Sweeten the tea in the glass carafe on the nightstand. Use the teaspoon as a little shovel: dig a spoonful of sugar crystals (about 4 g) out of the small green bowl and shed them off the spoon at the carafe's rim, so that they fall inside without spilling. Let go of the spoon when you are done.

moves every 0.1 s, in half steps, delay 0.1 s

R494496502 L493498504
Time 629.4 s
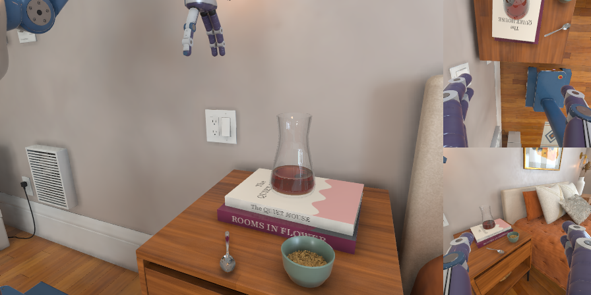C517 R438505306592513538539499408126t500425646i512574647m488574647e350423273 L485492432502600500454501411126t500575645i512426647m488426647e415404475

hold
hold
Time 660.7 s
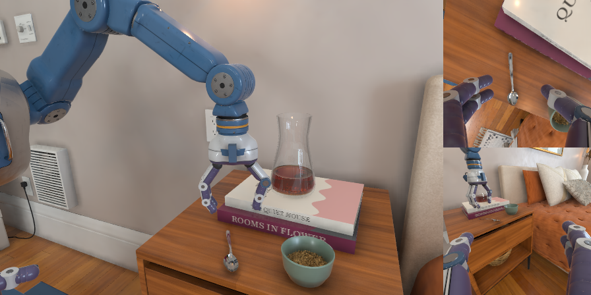C517 R438560305592513538538499408126t500425646i512574647m488574647e352477273 L499567377500600500600500494069t500544644i512457645m488457645e431469411

hold
hold
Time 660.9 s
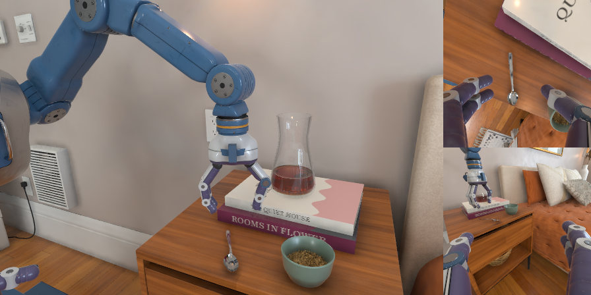C517 R438560305592513538538499408126t500425646i512574647m488574647e352477273 L499567377500600500600500494069t500544644i512457645m488457645e431469411

hold
hold
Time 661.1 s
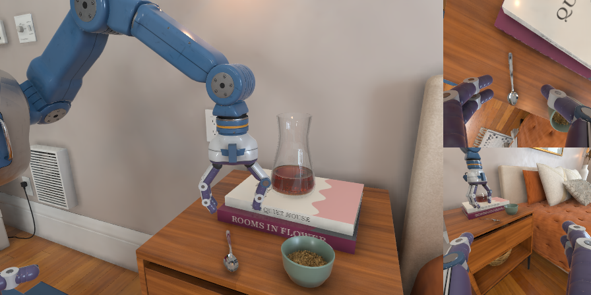C517 R438560305592513538538499408126t500425646i512574647m488574647e352477273 L499567377500600500600500494069t500544644i512457645m488457645e431469411

done
